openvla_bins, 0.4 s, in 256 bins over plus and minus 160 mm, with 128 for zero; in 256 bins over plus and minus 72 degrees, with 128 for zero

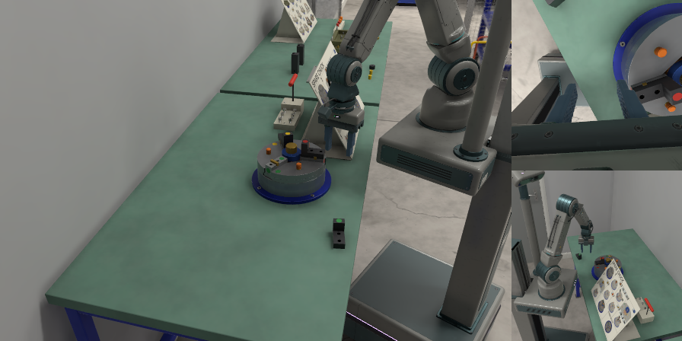R 228 -61 1276, 4 84 55, -83 -28 48, 52. Base. Camera 1679, -4 -84 -55

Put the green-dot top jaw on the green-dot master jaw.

124 196 97 128 108 115 120 128 128 128
